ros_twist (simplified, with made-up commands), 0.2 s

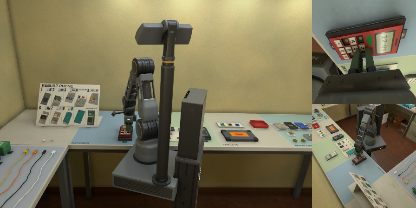R 267 -237 49, 0 0 -100, 32 -95 0, 12. Base. Camera -259 1043 735, 25 -90 -35, -96 -28 4

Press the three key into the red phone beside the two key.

twist: {linear: {x: 0.000, y: -0.005, z: 0.011}, angular: {x: 0.02, y: -0.01, z: 0.00}}
gripper: {position: 0.027}
cmd_vel: {linear: {x: 0.000, y: 0.000}, angular: {z: 0.00}}
